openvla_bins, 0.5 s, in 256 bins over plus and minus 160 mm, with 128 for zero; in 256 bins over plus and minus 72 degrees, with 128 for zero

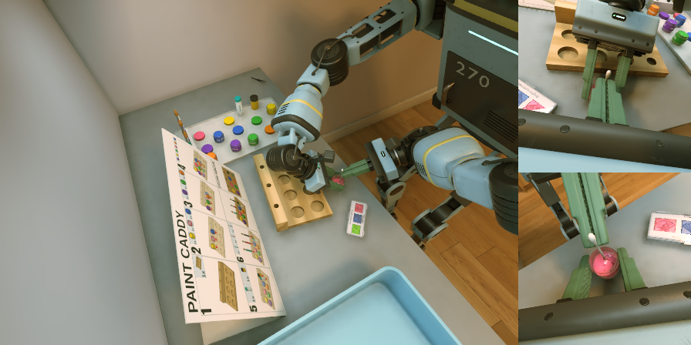R 231 26 783, 81 30 51, 7 80 -59, 35. L 245 2 751, -86 36 37, -8 -80 60, 1. Base. Camera 683, -8 -59 -80

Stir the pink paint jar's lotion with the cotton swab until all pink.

128 128 128 128 128 128 72 129 137 121 128 128 128 0 128 128 128
